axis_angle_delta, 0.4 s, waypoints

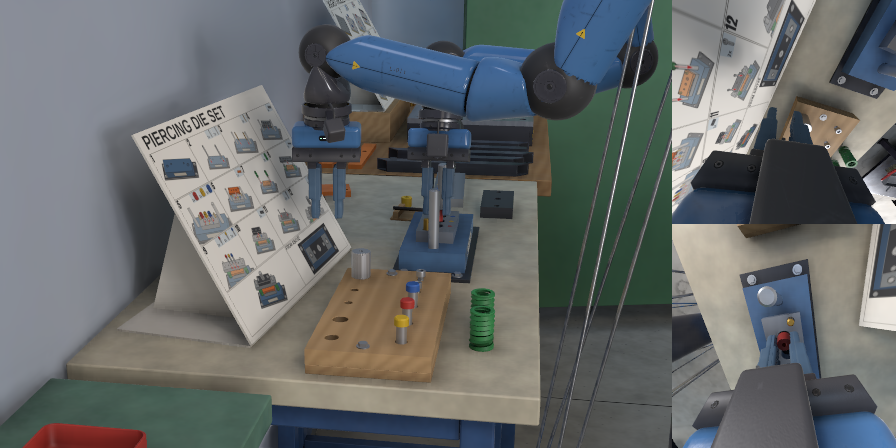R 313 -133 83, 7 23 -97, 96 -29 0, 19. L 497 -16 120, 0 0 -100, -99 16 0, 22. Base. Camera 630 1392 513, -10 -95 -28, -99 10 -1

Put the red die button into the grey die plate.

right position: 0.0 0.0 -0.2; rotation: 0.53 -0.07 -0.84 0.1; gripper: 0.0
left position: 0.0 0.0 0.0; rotation: 0.93 -0.30 0.20 0.1
base: 0.0 0.0 0.0
